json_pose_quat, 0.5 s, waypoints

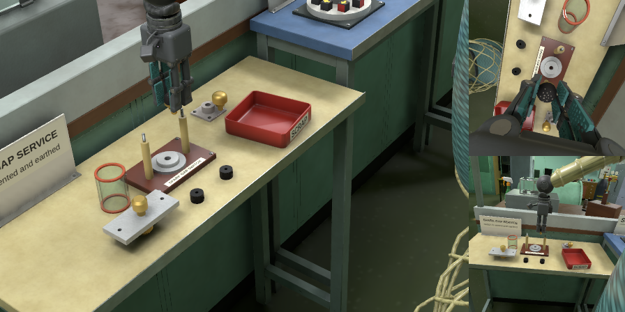R 706 84 163, 1 1 -100, 97 -23 1, 31. Base. Camera 11 1174 918, 38 -72 -58, -90 -43 -6
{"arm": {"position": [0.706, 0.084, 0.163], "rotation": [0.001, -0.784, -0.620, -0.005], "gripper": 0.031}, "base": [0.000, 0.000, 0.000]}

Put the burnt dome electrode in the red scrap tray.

{"arm": {"position": [0.631, -0.051, 0.155], "rotation": [0.002, -0.784, -0.620, -0.004], "gripper": 0.000}}
